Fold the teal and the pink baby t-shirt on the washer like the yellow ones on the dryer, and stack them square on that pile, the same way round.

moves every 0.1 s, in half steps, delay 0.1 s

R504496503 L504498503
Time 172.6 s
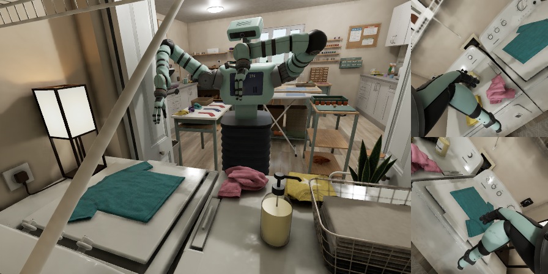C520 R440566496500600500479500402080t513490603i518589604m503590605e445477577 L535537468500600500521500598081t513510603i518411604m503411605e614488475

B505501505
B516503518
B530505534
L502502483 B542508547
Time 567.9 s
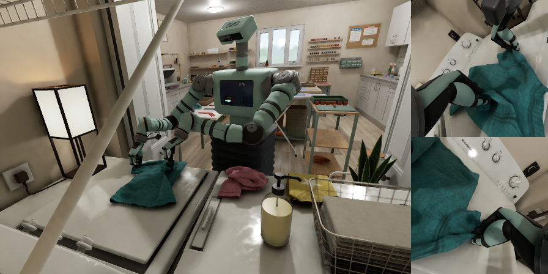C520 R414612459501600501447501415000t510530606i518538604m505542605e443586548 L454604448491599486573516566000t513467606i519458605m503460606e544572440

L496508502
hold
hold
hold
hold
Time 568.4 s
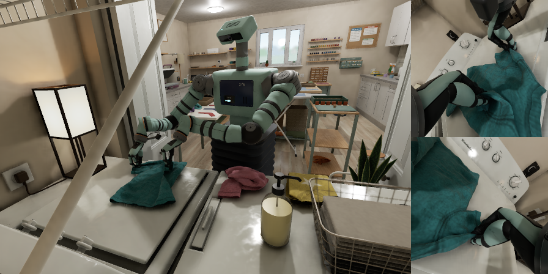C520 R414612459501600501447501415000t510530605i518538604m505542605e443586548 L452605448491599486574516565000t513467606i519458605m503460606e543571441

hold
L504498501501504506500
L507500501501508511500
L507502501502512517500
L507502501504514521500
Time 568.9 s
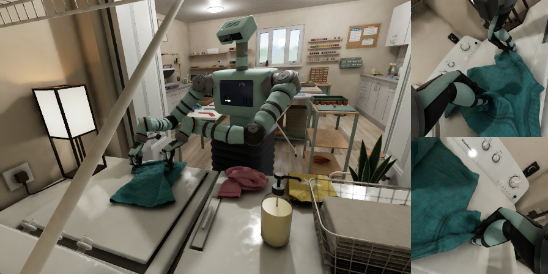C520 R414612459501600501447501415000t510530605i518538604m505542605e443586548 L453606448484598487575520562000t513467606i519458605m503460606e546572439

L509504502505514522500
L509504502504514521500
L507502501503512518500
L507500501504510514500
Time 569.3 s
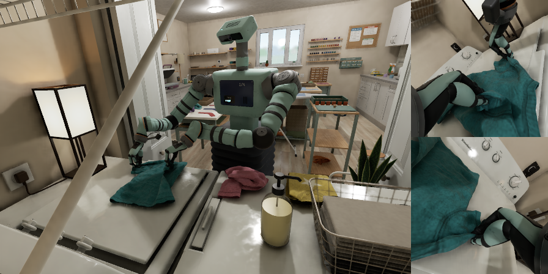C520 R414612459501600501447501415000t510530605i518538604m505542605e442586548 L454607449468594492577531555000t513467606i519458605m503460606e553574434

L504500501502506507500e512496489
L503498500500502503500
hold
L502498501
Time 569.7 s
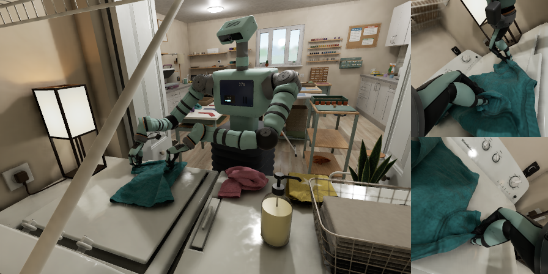C520 R414612459501600501447501415000t510530605i518538604m505542605e443586549 L454607449463593494578534553000t513467606i519458605m503460606e556574432

Lt503472488
Lt502483493i498508496m500501497
Lt501504499i499490501m500486500
Lt500519499i500479500m500478500
Lt501523499i500479500m501481500
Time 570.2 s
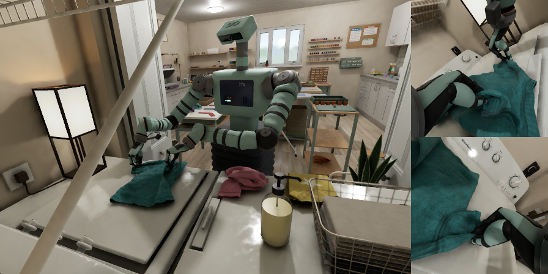C520 R414612459501600501447501415000t510530605i518538604m505542605e443586548 L454607449463593494578534553001t512467605i518453606m503453606e556575432

Li500484499m501485499
Lt500508499i500493499m500493499
Lt500502500
Lm500499500
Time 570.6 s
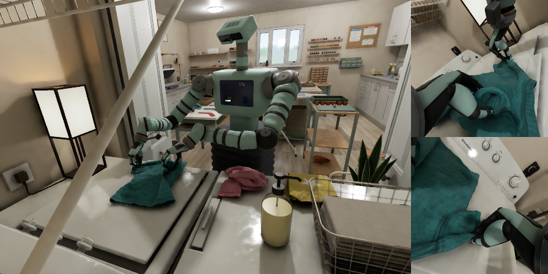C520 R414612459501600501447501415000t510530605i518538604m505542605e443586548 L454607449463593494578534553040t513487604i518434605m503435605e556575432

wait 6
L502492501
L499486502
L499486502
L499486502
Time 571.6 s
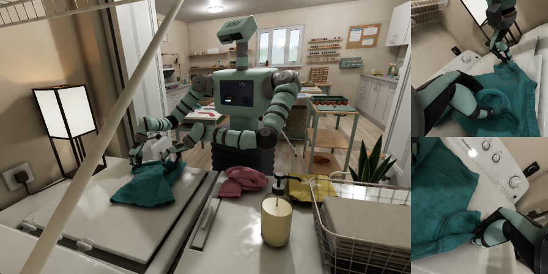C520 R414612459501600501447501415000t510530605i518538604m505542605e443586548 L454606449463593494578534553040t513487604i518434605m503434605e556574432

L499486502
L499486502
hold
hold
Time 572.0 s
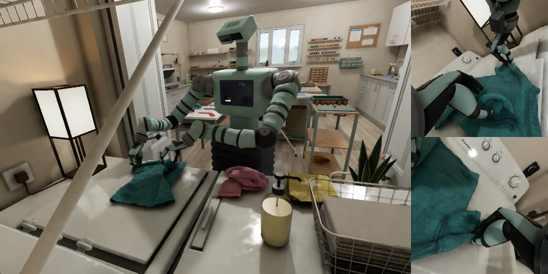C520 R414612459501600501447501415000t510530605i518538604m505542605e443586548 L453604449463593494578534553040t513487604i518434605m503434605e555573432

hold
L507484498500498497500
L512470494501494493500
L517460488502492488500e493482489
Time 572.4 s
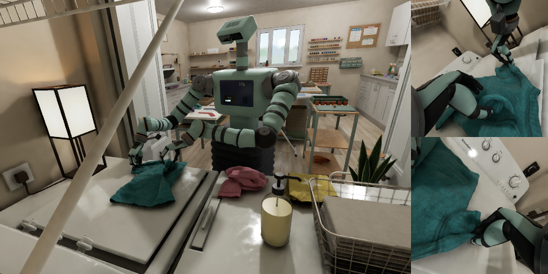C520 R414612459501600501447501415000t510530605i518538604m505542605e443586548 L453602449464593494578533553040t513487604i518434605m503434605e555573432

L521460486504490485500e492480488
L525468482503488484500
L528480479501486483500
L529490474501484483500
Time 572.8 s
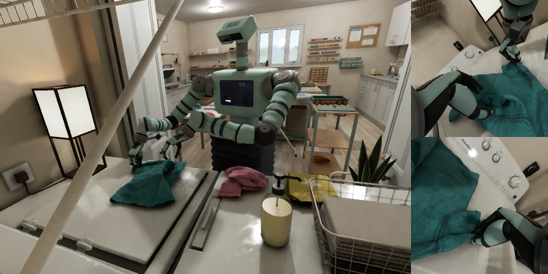C520 R414612459501600501447501415000t510530605i518538604m505542605e442586548 L458595446474596494576524560040t513487604i518434605m503434605e554570430

L528494471500484484500
L528496469499484486500
L528498469499486486500
L525498472500488487500
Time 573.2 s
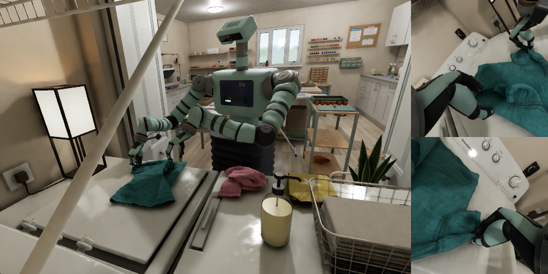C520 R414612459501600501447501415000t510530605i518538604m505542605e442586548 L464594440487599492571515568040t513487604i518434605m503434605e554570430

L522498476500490490500
L513498487
L505498497498498499500
hold
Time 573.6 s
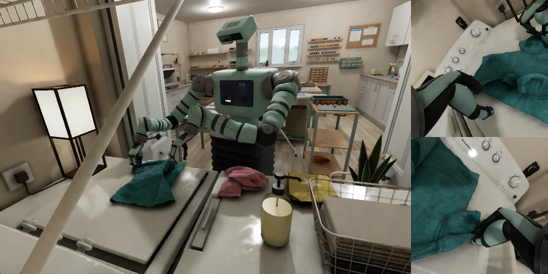C520 R414612459501600501447501415000t510530605i518538604m505542605e442586548 L468594435494599491567510573040t513487604i518434605m503434605e555570430

hold
L498498506501508498500e501488493
L494500508501516498500
L492502509501520498500
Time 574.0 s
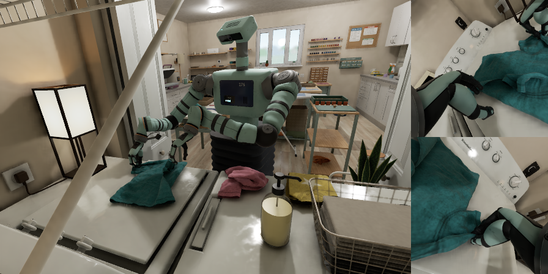C520 R414612459501600501447501415000t510530605i518538604m505542605e442586548 L468594435495599491569510572040t513487604i518434605m503434605e555570429

L490502512503524497500
L489502514503530497500
L486502514504534498500
L485504516505534497500
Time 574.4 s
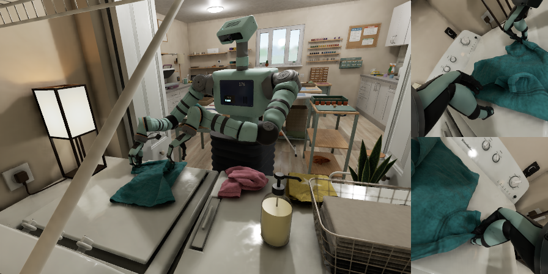C520 R414612459501600501447501415000t510530605i518538604m505542605e443586549 L465596438496600493581507558040t513487604i518434605m503434605e555567427

L485504516504534495500
L485504519503534497500
L486504517504534498500
L487502516504532498500
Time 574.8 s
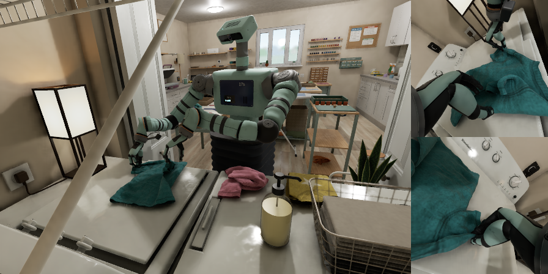C520 R414612459501600501447501415000t510530605i518538604m505542605e443586549 L461597441498600497594503535040t513487604i518434605m503434605e554565426

L489502514503528497500
L491502511503522497500
L492500509503516500500
L498498506502510501500
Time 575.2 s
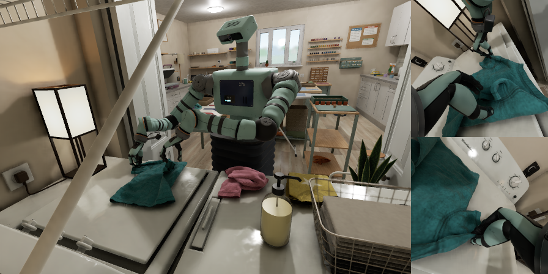C520 R414612459501600501447501415000t510530605i518538604m505542605e443586549 L459598444500600499599500515040t513487604i518434605m503434605e552563426

L502498501500504500500
hold
hold
L500502503500504500500t500497500i500503500m500503500
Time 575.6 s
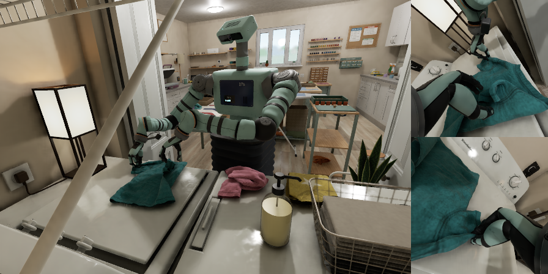C520 R414612459501600501447501415000t510530605i518538604m505542605e443586549 L458599445500600500600500510040t513487604i518434605m503434605e552563427

L499508502500508500500t500496500i500502500m500501500
L497514503500510500500t500489499i499506500m500503500
L497518503500514500500t500499500i500501500m500501500
L499520502500516500500t500492498i500506499m500504499
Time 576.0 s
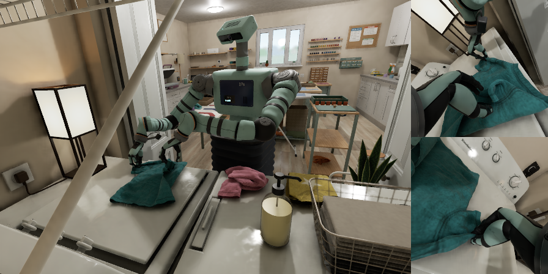C520 R414612459501600501447501415000t510530605i518538604m505542605e443586549 L457601445500600500600500505034t513483604i518437605m503436605e552563427

L500522500500514503500t500503500i500499500m500501500
L503522500499512507500
L504518501500510510500m500499501
L504514501501508511500
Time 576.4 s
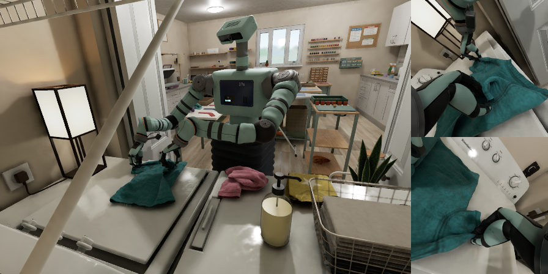C520 R414612459501600501447501415000t510530605i518538604m505542605e443586549 L457606446498600500600502494030t513481604i518439605m504438605e553566428

L503512500501506508500
L503506500
hold
hold
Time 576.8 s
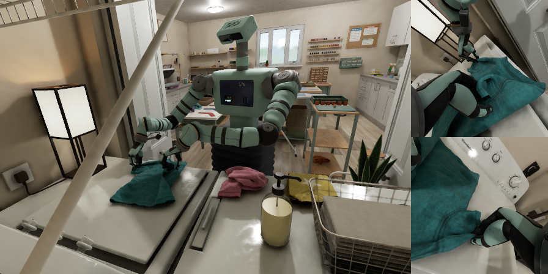C520 R414612459501600501447501415000t510530605i518538604m505542605e443586549 L457609446492600501599508489033t513483604i518438605m504438606e555569428

Lt500498500i500502500m500503499
Lt500495500i500504500m500506499
Lm500505500
Li500504500m500504500
Lt500497500i500504500m500504500
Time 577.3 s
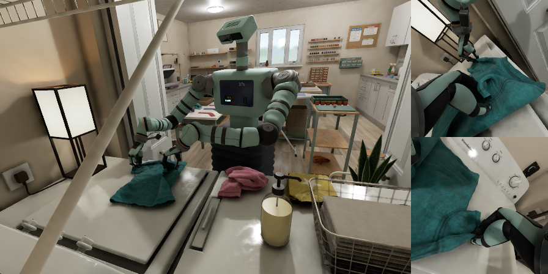C520 R414612459501600501447501415000t510530605i518538604m505542605e443586549 L457609446492600501599508490024t513479604i518441605m504443605e555569428

Li500504500m500505500
Lt500497500i500504500
Lt500497500i500504500m500504500
Lt500497500i500504500m500505500
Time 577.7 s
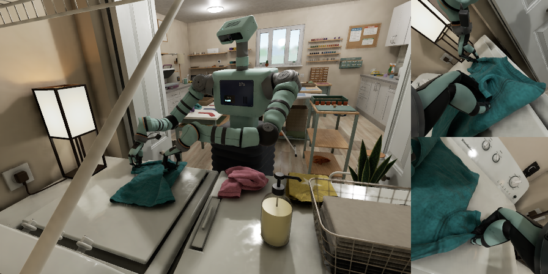C520 R414612459501600501447501415000t510530605i518538604m505542605e443586549 L457609446492600501599508490017t513476604i518446605m504448605e555569428

Lt500497500i500504500m500505500
Lt500497500i500504500m500505500
Lt499496500i500505500m500505500
Li500505500m500505500
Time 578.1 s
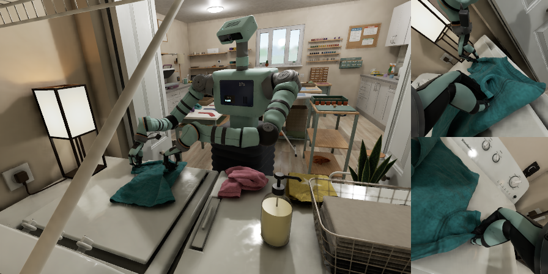C520 R414612459501600501447501415000t510530605i518538604m505542605e443586549 L457609446492600501599508490008t513473604i518451605m504454605e555569428

Lt500496500i500505500m500505500
Lt500496500i500505500m500505500
Lt500496500i500505499m500505500
Lt500496501i500506499
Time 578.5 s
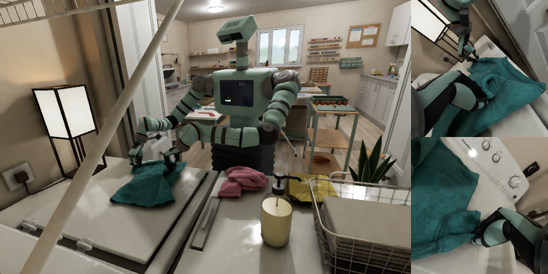C520 R414612459501600501447501415000t510530605i518538604m505542605e443586549 L457609446492600501599508490000t513469604i518456606m504460606e555569428

Lt500495500
Lt500493500
Lt500491499
Lt501491498m500502499
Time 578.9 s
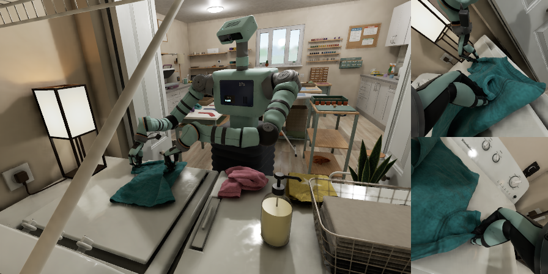C520 R414612459501600501447501415000t510530605i518538604m505542605e443586549 L457609446492600501599508490000t512467606i518457606m503461606e555569428

Lt502483494i498510496m501505497
Lt502476490i498516493m501507495
Lt503474489i498517492m501508495
hold
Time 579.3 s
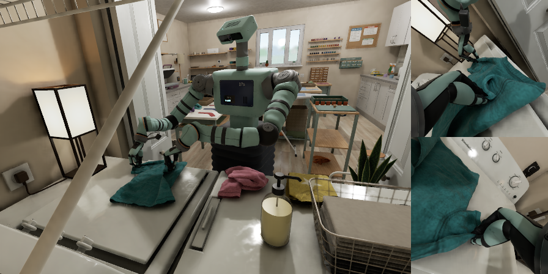C520 R414612459501600501447501415000t510530605i518538604m505542605e443586549 L457609446492600501599508490000t512465605i517457606m505462605e555569428

L500498500
L499498502t503477490
L496498502
L496498502
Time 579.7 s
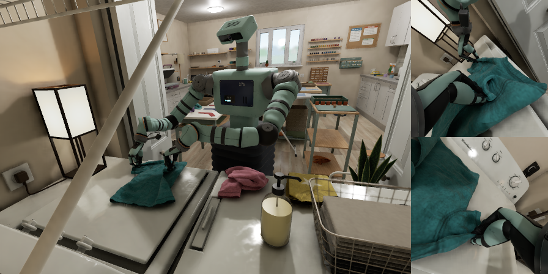C520 R414612459501600501447501415000t510530605i518538604m505542605e443586549 L456609446492600501599508490000t512462605i519457606m503464604e555569428

L497496500
L497496500
L497498503
L497498503
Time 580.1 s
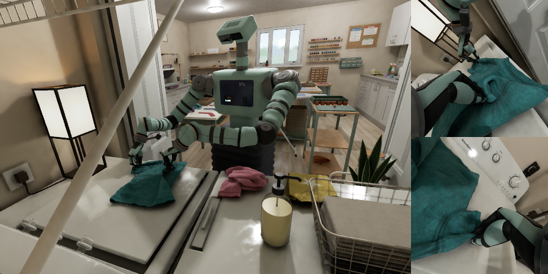C520 R414612459501600501447501415000t510530605i518538604m505542605e443586549 L455609446492600501599508490000t512461605i519457606m503464604e554568429

L497498500
L497496500
L496496502
hold
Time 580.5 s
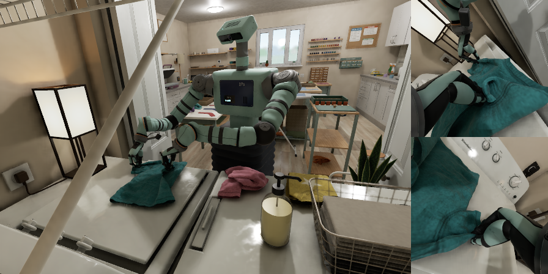C520 R414612459501600501447501415000t510530605i518538604m505542605e443586549 L454609446492600501599508490000t512461605i519457606m503464604e553568430

L500498500
hold
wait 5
L503490500501496498500t503483493i497514494m501503498
L501482498501492496500t502498498i499502499m500493501
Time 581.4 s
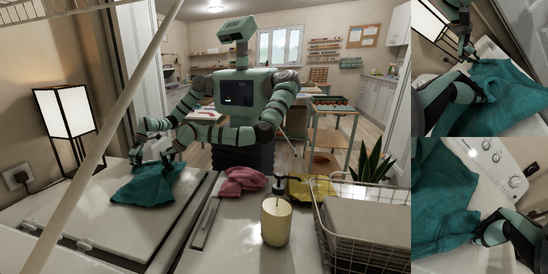C520 R414612459501600501447501415000t510530605i518538604m505542605e443586549 L453609446492600501599508490000t512461605i519457606m503464604e552568430

L501478498499490494500t501514500i498488500m500480501
L503476500499488494500t501521501i498480501m500477501
L504478498501486493500t502527502i499479500m500482502
L503480497501484493500t502522501i498485499m501491500
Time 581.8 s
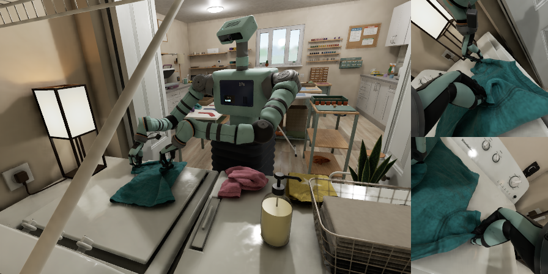C520 R414612459501600501447501415000t510530605i518538604m505542605e443586549 L453605446496600500600504497003t511465603i519450605m502448605e551566429

L503486500499478494500t500509500i498495500
L504492501498470499500t500501500i499500500
L504494501499466502500m500499500
L506494502499464502500
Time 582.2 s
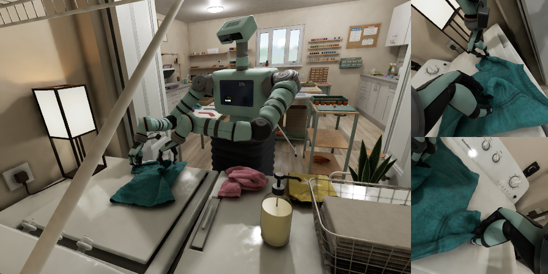C520 R414612459501600501447501415000t510530605i518538604m505542605e443586549 L454603445499600500599501514033t513484604i517437605m503440605e549564430

L506494502500464500500
L505496504500464500500
L503496505499464502500
L505496507499464502500e485504516
